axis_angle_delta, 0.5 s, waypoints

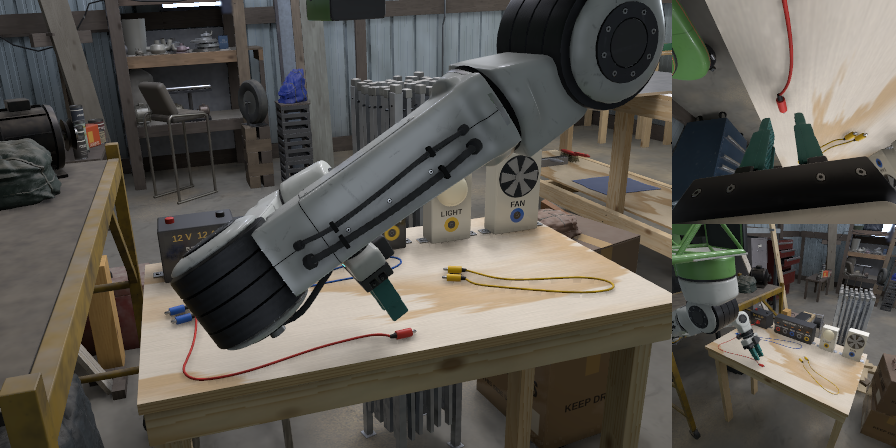R 637 74 882, 4 -50 -87, 100 7 0, 28. Base. Camera -174 363 1318, 91 -23 -33, -26 -96 -5

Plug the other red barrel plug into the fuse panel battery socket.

position: 0.0 -0.9 -4.2; rotation: 0.31 0.20 -0.93 1.4
base: 0.0 0.0 0.0
